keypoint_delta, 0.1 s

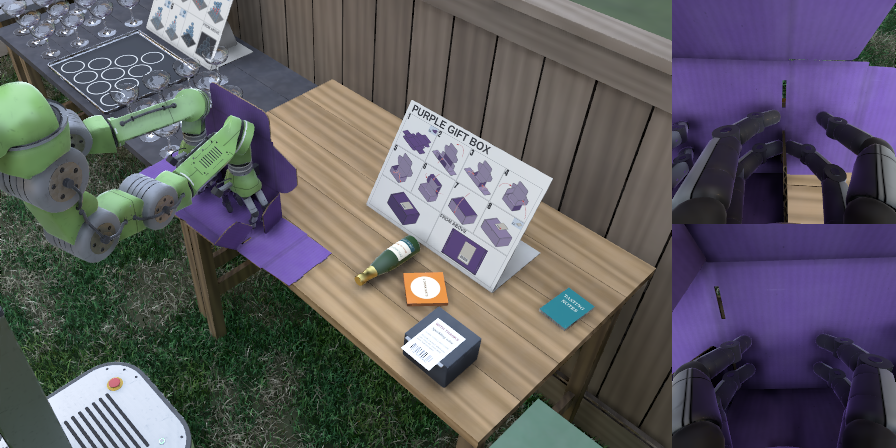R -235 1237 1340, 0 100 1, -73 0 68, 70, tips 19 -43 145, 18 43 145, -18 43 145, -18 -44 145. L -370 1228 1442, -6 100 -4, -73 -2 68, 39, tips 19 43 145, 18 -12 147, -18 -7 141, -18 7 142. Base. Camera 2033, 0 69 72, 100 0 0

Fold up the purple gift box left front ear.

R499517498488499508511500488t499500500i500494502m500500500r500510501 L516519507477494486477498486t500500500i500499500m500509497r500490496 B500500500
